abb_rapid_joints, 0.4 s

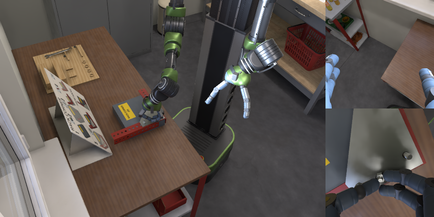R joints -34 16 64 -41 -77 -90, 518 -11 67, 0 0 -100, -67 74 0, 1, tips 0 -9 130, 12 13 132, -12 5 131. L joints 28 3 134 49 -108 80, 512 338 412, 62 16 -77, 12 -99 -11, 126, tips 0 75 145, 12 -74 147, -12 -74 147. Torso joints 817. Base. Camera 1267 600 1229, -54 -39 -74, -63 78 4
T_ROB_R: MoveAbsJ [-33.9,15.6,64.4,-40.7,-76.8,-89.7], vmax, fine, tool0;
T_ROB_R: g_MoveTo 1.0;
T_ROB_R: Set_thumb [0.0,-8.9,129.7];
T_ROB_R: Set_index [11.5,13.3,131.6];
T_ROB_R: Set_middle [-11.5,5.2,130.7];
T_ROB_L: MoveAbsJ [28.1,3.1,133.9,48.5,-108.0,80.3], vmax, fine, tool0;
T_ROB_L: g_MoveTo 126.1;
T_ROB_L: Set_thumb [0.0,75.2,145.4];
T_ROB_L: Set_index [11.5,-74.1,146.5];
T_ROB_L: Set_middle [-11.5,-74.1,146.5];
Set_torso [817.0];
Set_base [0.0,0.0,0.0];

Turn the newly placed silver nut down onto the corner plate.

T_ROB_R: MoveAbsJ [-31.0,28.4,44.5,-28.0,-101.2,-44.5], vmax, fine, tool0;
T_ROB_R: g_MoveTo 0.3;
T_ROB_R: Set_thumb [0.0,-2.1,124.4];
T_ROB_R: Set_index [11.5,4.3,127.6];
T_ROB_R: Set_middle [-11.5,1.6,127.1];
T_ROB_L: MoveAbsJ [28.1,3.2,133.8,48.6,-107.9,80.3], vmax, fine, tool0;
Set_base [0.0,0.1,0.0];
